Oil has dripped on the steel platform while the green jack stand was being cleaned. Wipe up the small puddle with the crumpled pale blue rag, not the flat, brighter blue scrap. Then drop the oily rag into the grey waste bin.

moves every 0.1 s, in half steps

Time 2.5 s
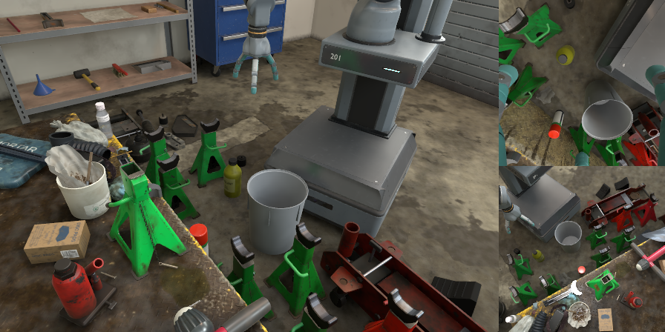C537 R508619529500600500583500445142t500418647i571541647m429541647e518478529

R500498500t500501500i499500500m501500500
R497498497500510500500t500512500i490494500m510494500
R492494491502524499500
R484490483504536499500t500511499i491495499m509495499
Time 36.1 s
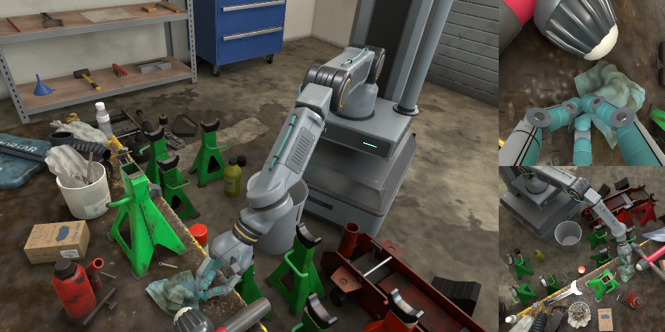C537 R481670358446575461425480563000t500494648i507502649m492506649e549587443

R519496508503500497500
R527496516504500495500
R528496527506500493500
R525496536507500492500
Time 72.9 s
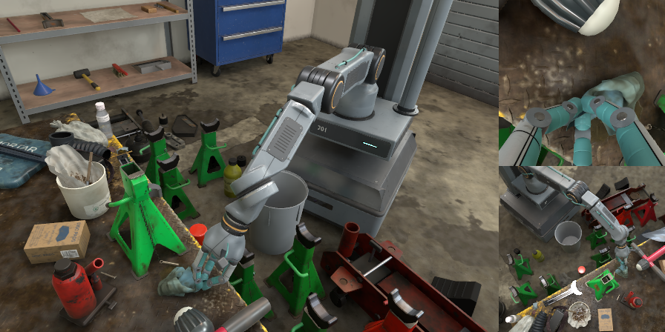C537 R481670364459586471423484562000t500494648i507502649m493506649e545589445

R503496524504500495500
R505498524504500495500
R504498522504500495500
R503496518
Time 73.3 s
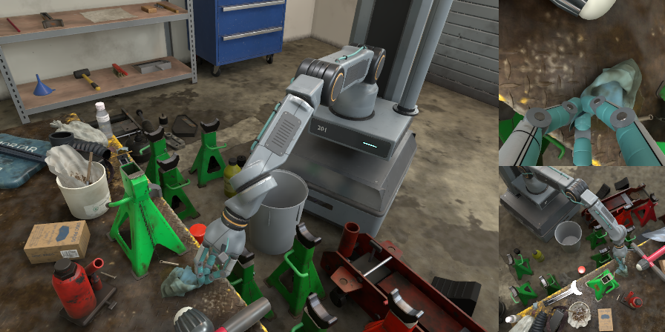C537 R481670368461588472422485561000t500494648i507502649m493506649e545584446

R502496509
R500498500500500500500
R499496489498500501500
R499498483497500503500
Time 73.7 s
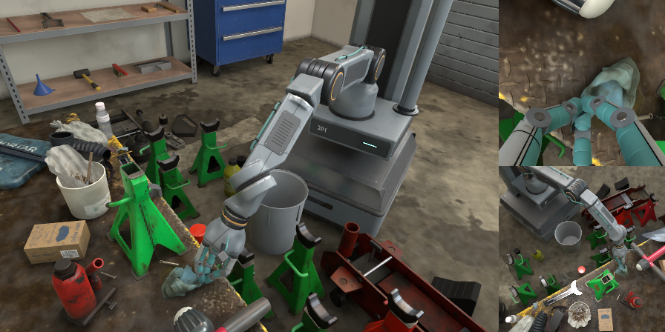C537 R481670368461588472422485561000t500494648i507502649m493506649e545584446

R498498479496500505500
R497498476496500505500
R498496479
R498498485497500503500
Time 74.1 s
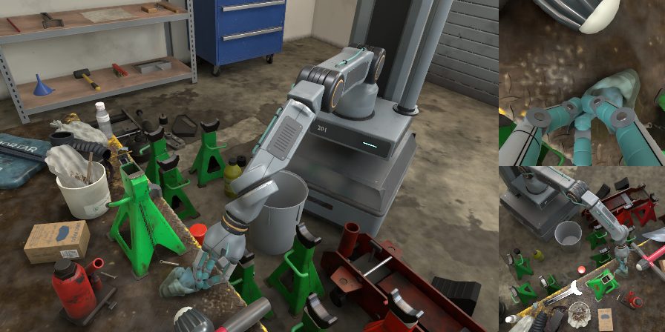C537 R481670364459586471423484562000t500494648i507502649m493506649e545588445

R500498494
R501496502500500500500
R502496513501500498500
R503496520503500497500
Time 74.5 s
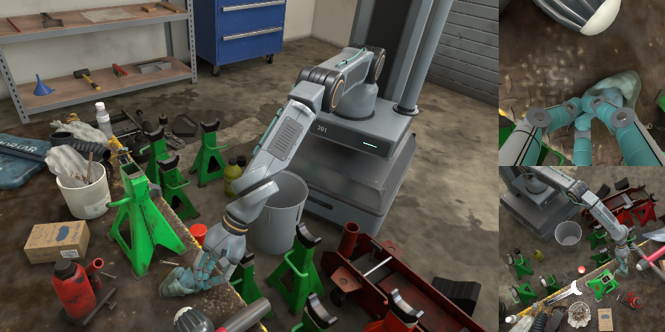C537 R481670364459586471423484562000t500494648i507502649m493506649e545588445

R503496524504500495500
R505498526504500495500
R504496522504500495500
R503496518
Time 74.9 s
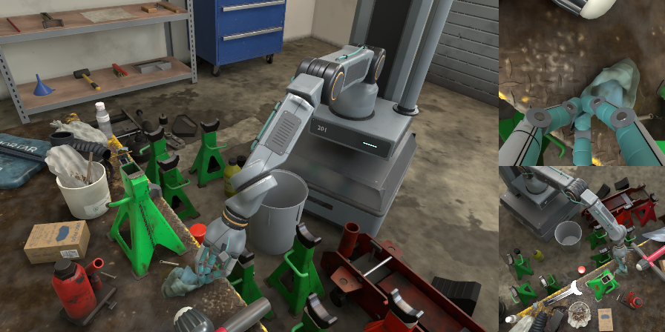C537 R482670368461588472422485561000t500494648i507502649m493506649e545584446

R502498509
R500498500500500500500
R499498489498500501500
R497498482497500503500
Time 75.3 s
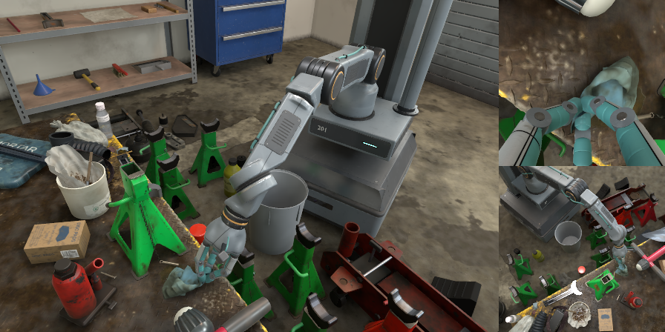C537 R482670368461588472422485561000t500494648i507502649m493506649e545583446

R498498479496500505500
R499498477496500505500
R500496479
R498496485497500503500
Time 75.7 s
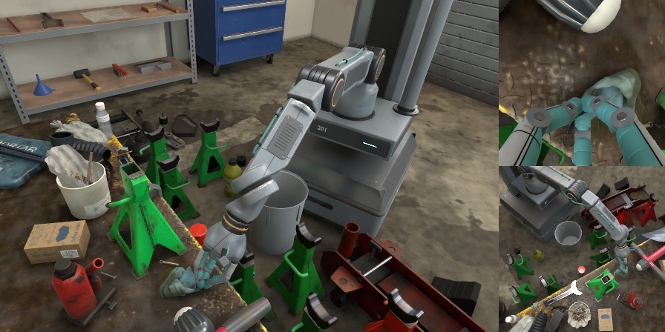C537 R481670364459587471423484562000t500494648i507502649m493506649e545587445

R498498491
hold
hold
hold
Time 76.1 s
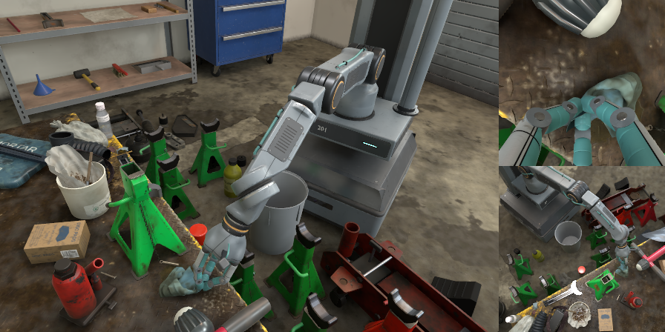C537 R481670363459586470423484562000t500494648i507502649m493506649e546589445

R498496501
R493498502
R487498502499500502500
R480498505
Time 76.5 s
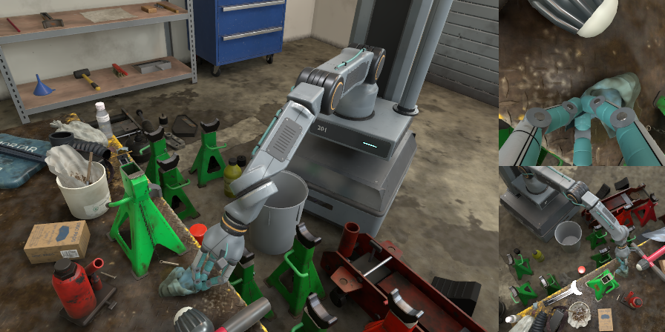C537 R480670363458586470423484562000t500494648i507502649m493506649e545589445

R474498505497500503500
R469498506497500503500
R467498507497500503500
R465496506497500503500
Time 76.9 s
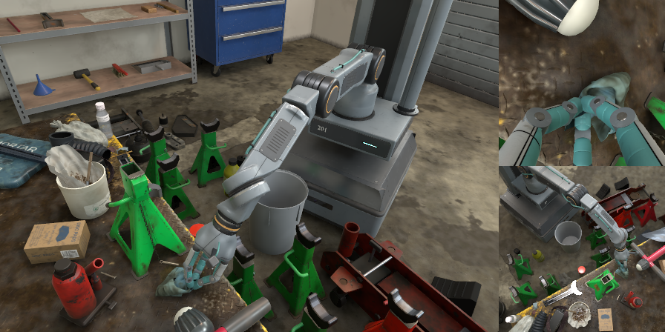C537 R475670364457585469423484562000t500494648i507502649m493506649e543592446

R467496507497500503500
R472498504497500503500
R478498504
R485498502
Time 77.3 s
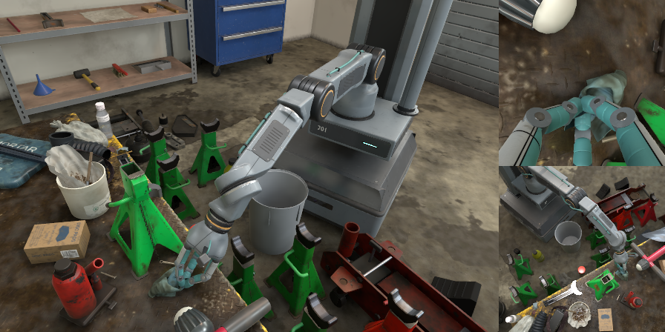C537 R470670365456584468423483562000t500494648i507502649m493506649e541595447

R493496502
R502498501
R510496501
R516498501501500498500
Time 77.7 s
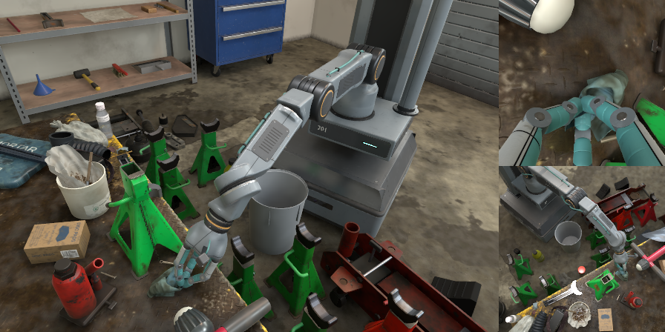C537 R470670365456584468423483562000t500494648i507502649m493506649e541596447

R520496502
R521496500503500497500
R521496500
R521498500
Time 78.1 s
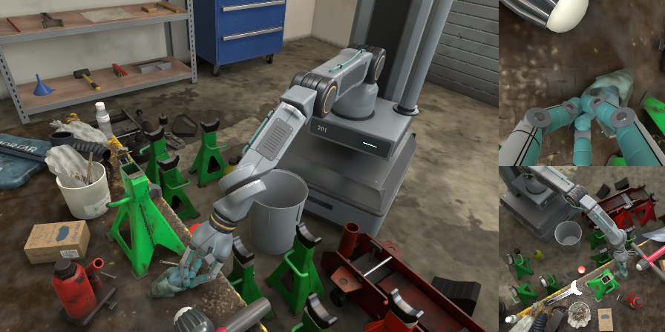C537 R474670365457585469423484562000t500494648i507502649m493506649e542593447

R517496499501500498500
R513496500
R504498501
R498498501
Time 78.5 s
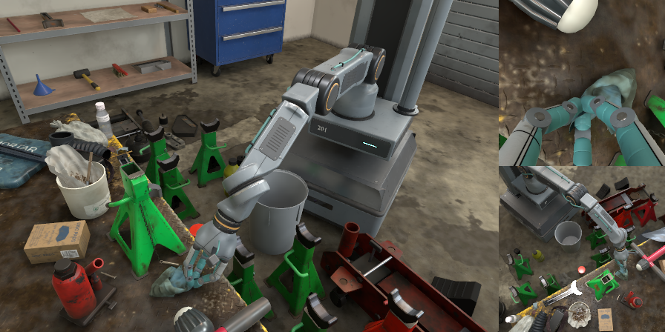C537 R475670365458585469423484562000t500494648i507502649m493506649e543591446

R489498503
R484498504499500502500
R478496504
R476496503497500503500
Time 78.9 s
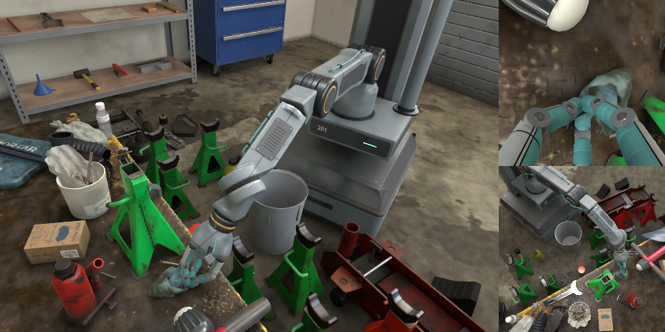C537 R473670365457585469423483562000t500494648i507502649m493506649e542593447

R474496503497500503500
R476498503497500503500
R480498503
hold
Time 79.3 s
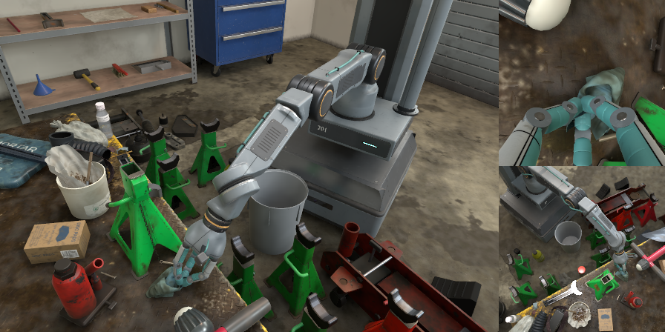C537 R469670366456584468423483562000t500494648i507502649m493506649e540595448

hold
R504498501
R510498501
R516496501501500498500
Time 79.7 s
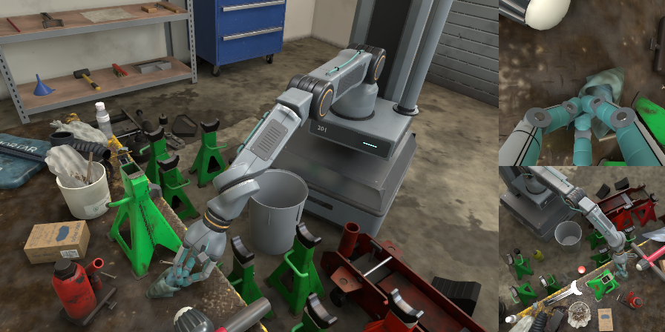C537 R470670366456584468423483562000t500494648i507502649m493506649e540595448

R521496500503500497500
R525496501
R525498501503500497500
R523496500
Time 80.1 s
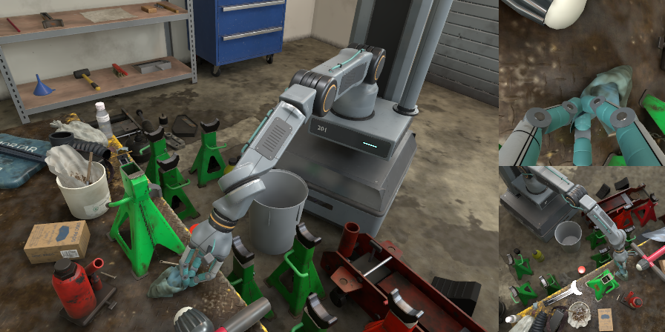C537 R473670366457585469423484562000t500494648i507502649m493506649e542592447

R519496499
R513496500501500498500
hold
R498498501
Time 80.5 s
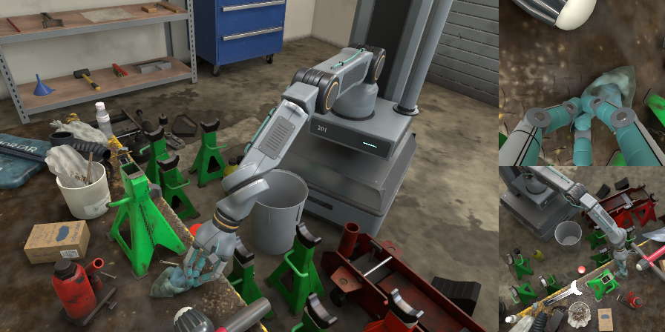C537 R475670366458585470423484562000t500494648i507502649m493506649e543590447

R491498502499500502500
R482498503
R479498502497500503500
R474498503
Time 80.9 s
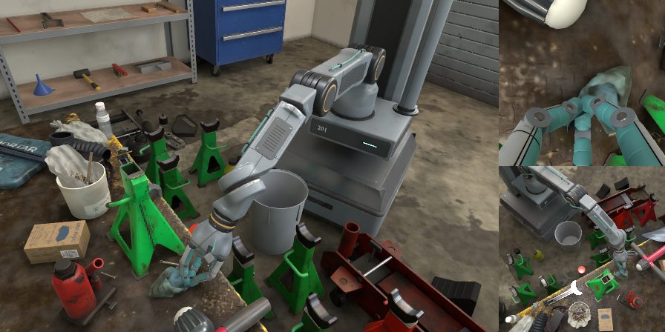C537 R473670366457585469423483562000t500494648i507502649m493506649e542592447

R474496503497500503500
R476496503
R480498503
R487498500498500501500
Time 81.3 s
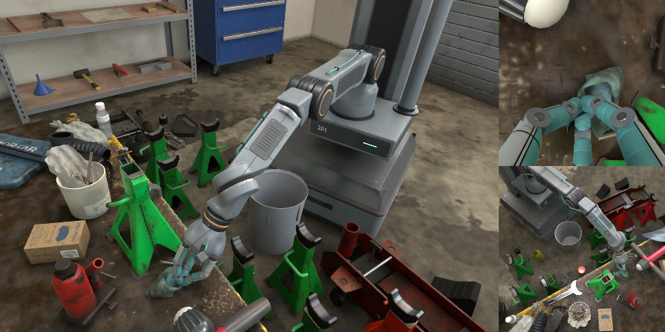C537 R469670366456584468423483562000t500494648i507502649m493506649e540595448

hold
R502496501
R510496501502500501500
R518496501502500499500
